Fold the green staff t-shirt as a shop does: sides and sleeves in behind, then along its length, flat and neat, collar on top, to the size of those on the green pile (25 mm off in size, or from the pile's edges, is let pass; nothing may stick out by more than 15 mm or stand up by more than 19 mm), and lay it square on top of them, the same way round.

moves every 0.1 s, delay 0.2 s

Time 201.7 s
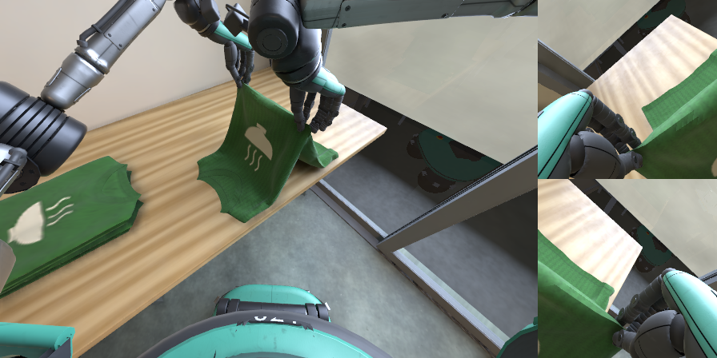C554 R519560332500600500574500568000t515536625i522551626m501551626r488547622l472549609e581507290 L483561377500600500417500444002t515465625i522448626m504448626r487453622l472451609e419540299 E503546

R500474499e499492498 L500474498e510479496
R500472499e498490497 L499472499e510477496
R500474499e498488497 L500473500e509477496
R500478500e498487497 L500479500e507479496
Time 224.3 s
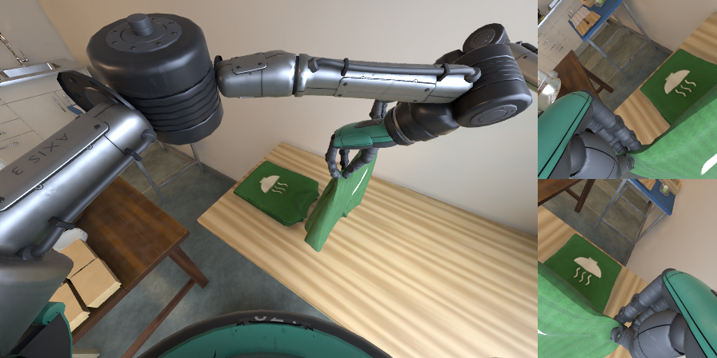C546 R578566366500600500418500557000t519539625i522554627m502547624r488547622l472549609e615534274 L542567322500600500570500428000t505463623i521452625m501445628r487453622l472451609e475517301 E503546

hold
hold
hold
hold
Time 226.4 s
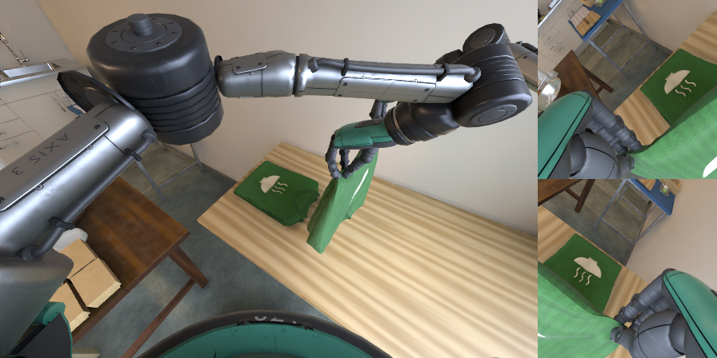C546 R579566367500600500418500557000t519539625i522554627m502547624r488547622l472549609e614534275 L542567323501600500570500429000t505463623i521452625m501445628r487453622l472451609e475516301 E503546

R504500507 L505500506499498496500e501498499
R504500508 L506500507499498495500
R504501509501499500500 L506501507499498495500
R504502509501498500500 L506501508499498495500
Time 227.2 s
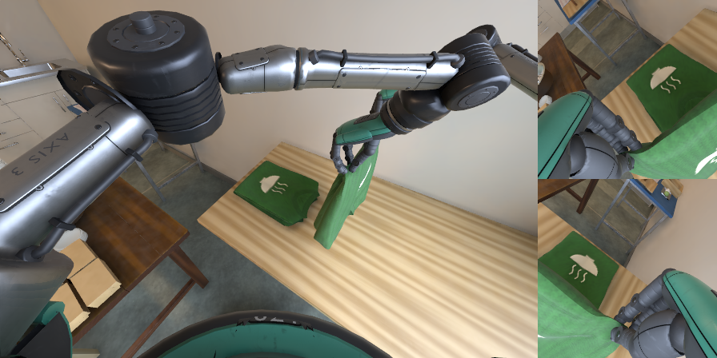C546 R582567374500600501416499554000t519539625i522554627m502547624r488547622l472549609e608534282 L547568328512599497573489432000t505463623i521452625m501445628r487453622l472451609e476517301 E503546

R501504509501499500500 L504504506500498497500
R501504508 L504504506
R500505507501499500500 L503504505500499499500
R499506506501498500500 L502505505
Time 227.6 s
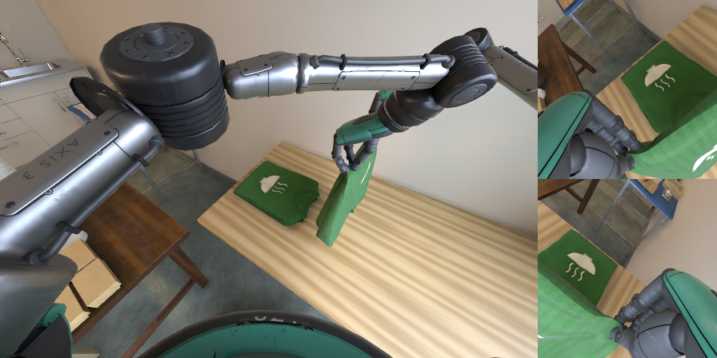C546 R583569377499600502415498552000t519539624i522554627m502547624r488547622l472549609e605535285 L550570331517599496574485435000t505463623i521452625m501445628r487453622l472451609e477518300 E503546

R497508507 L500507505500499500500
R495510507501499500500 L497510506501499501500
R493512508502499500500 L495512507501499503500
R493513509 L493513508501499503500
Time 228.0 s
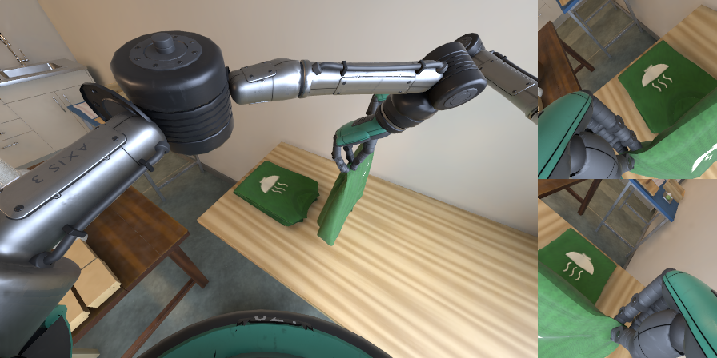C546 R582572381499600503414498551000t519539624i523554627m502547624r488547622l472549609e602536288 L550572334517598496575485436000t505463623i521452625m501445628r487453622l472451609e478520300 E503546

R491513509502500500500 L492513508501500503500
R491513508502500501500 L490514509501500503500
R489512508503500501500 L490512508501500503500
R489510508 L489510508500499503500e496509503
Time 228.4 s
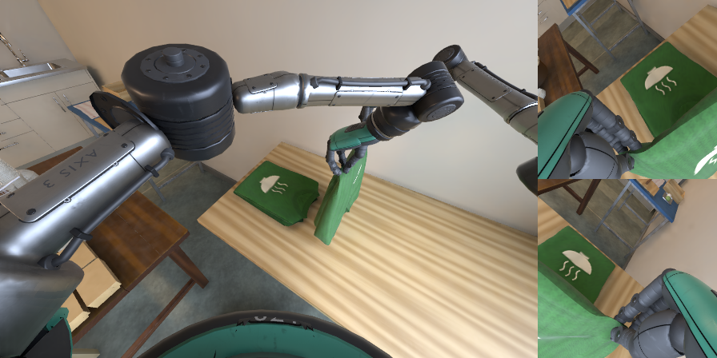C546 R579577384499600505414496550000t519539624i523554627m502547624r488547622l472549609e599538290 L547578337513599498576489436000t505463623i521452625m501445628r487453622l472451609e478523301 E503546

R487509508502500500500 L488509508500499503500e495511504
R486508508502500500500 L487508509e493509505
R485507509503500500500 L486507509500500502500e491503504
R485506510503500501500e491501505 L485507509499500502500e492506503
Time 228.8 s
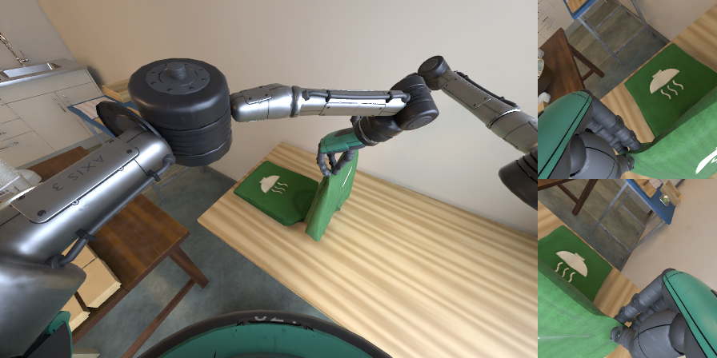C546 R574582388498600508414494550000t519539624i523554627m502547624r488547622l472549609e596540292 L543582341509600498577492436000t505463623i521452625m501445628r487453622l472451609e476526302 E503546

R485506510 L484507510499499503500e491511505
R485505510503501501500 L484505511
R484508509 L484507510
R484508509502501500500 L484508510500500501500
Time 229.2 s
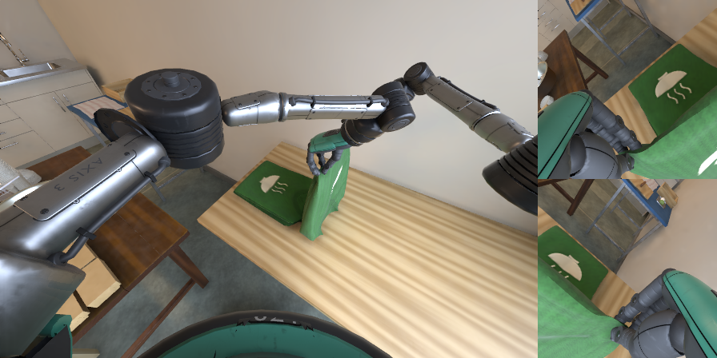C546 R568585392497599511414492550000t519539624i523554627m502547624r488547622l472549609e591541294 L537586345505600497577494437000t505463623i521452625m501445628r487453622l472451609e472530304 E503546

R485506509502501500500 L485507509
R486507509503501501500 L486507509499499501500
R487508508 L487507509
R487508508502500501500 L487508508
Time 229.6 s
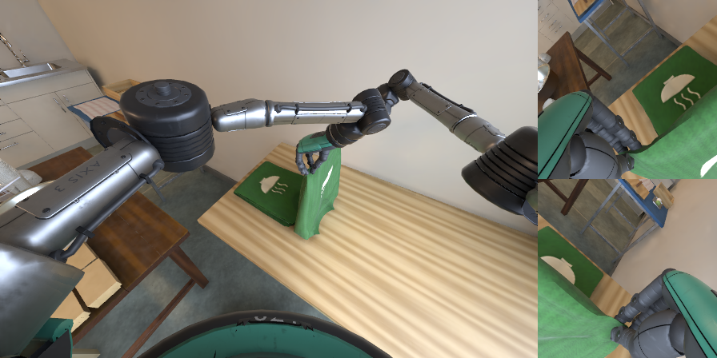C546 R562588396497599514415490551000t519539624i523554627m502547624r488547622l472549609e587543296 L531589349504600497578495437000t505463623i521452625m501445628r487453622l472451609e468532306 E503546

R487507508502501500500 L487508508
R488507508503501500500 L487508508e489510503
R488507507 L488507507e491511503
R489508507502501501500 L488507507
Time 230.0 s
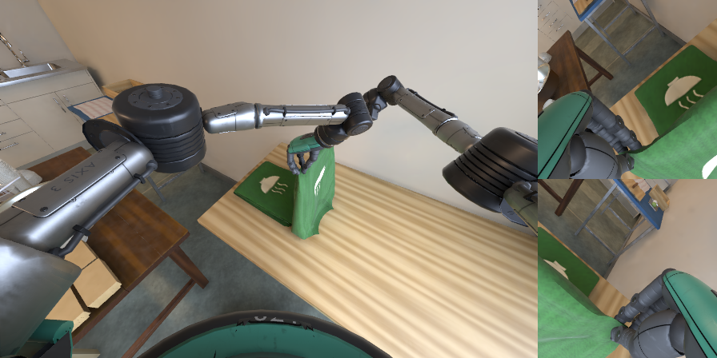C546 R557592399496598517415487552000t519539624i523554627m502547624r488547622l472549609e582544299 L525592353504600496578495438000t505463623i521452625m501445628r487453622l472451609e464534307 E503546

R489507507502501501500 L489506507501499500500
R490507506 L489507506
R490506506502501500500 L490507505
R491506506 L491506505
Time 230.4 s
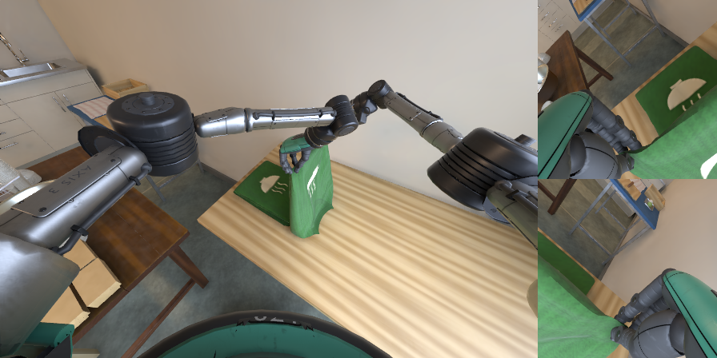C546 R552594402495598520416485552000t519539624i523554627m502547624r488547622l472549609e576545300 L521595356504600497579495438000t505463623i521452625m501445628r487453622l472451609e460536308 E503546

R492506505502501501500 L492506506
R492505504 L493506505e497499501
R493505503 L493505504e497497501
R494504503501500500500 L494504503
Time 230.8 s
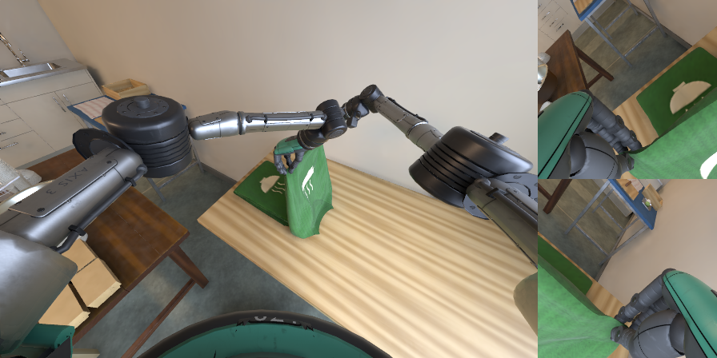C546 R549597405494597522417483553000t519539624i523554627m502547624r488547622l472549609e571546302 L517598358504600497579495438000t505463623i521452625m501445628r487453622l472451609e458537308 E503546

R496502502
L498500501
L500499500
hold
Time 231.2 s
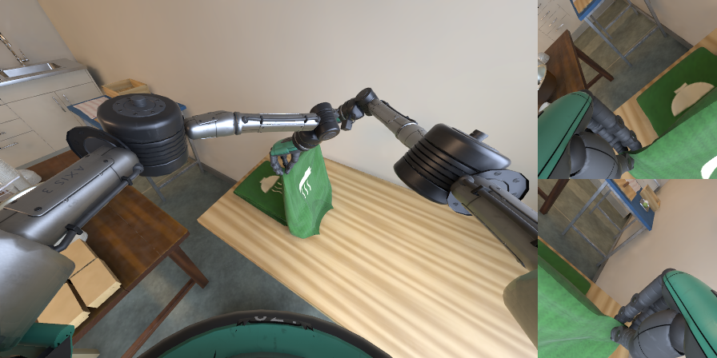C546 R547599406494597523417483553000t519539624i523554627m502547624r488547622l472549609e565545303 L515599359504600497579495438000t505463623i521452625m501445628r487453622l472451609e457536308 E503546

hold
hold
hold
hold
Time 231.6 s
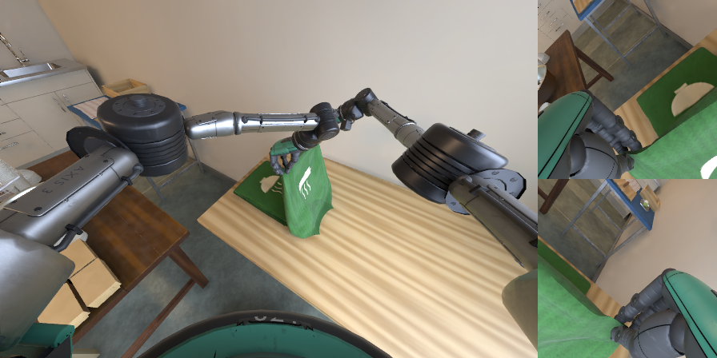C546 R547599406494597523417483553000t519539624i523554627m502547624r488547622l472549609e565545303 L515599359504600497579495438000t505463623i521452625m501445628r487453622l472451609e457536308 E503546

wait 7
R501496500e508502497 L501497499
R502493499e517503495 L502493499
R503491498501500500500e522503497 L503490499
R503489498 L503488499
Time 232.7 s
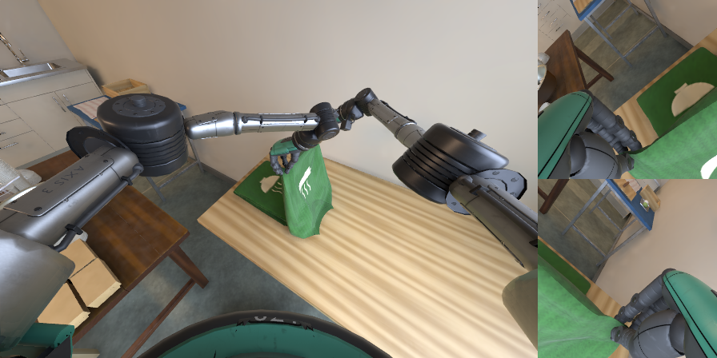C546 R547597406495597523417483553000t519539624i523554627m502547624r488547622l472549609e568545302 L515598359504600497579495438000t505463623i521452625m501445628r487453622l472451609e457536308 E503546

R503488498 L503488498499501499500
R503487498 L503488497
R503485498501500501500 L503486498
R503486498 L503486499
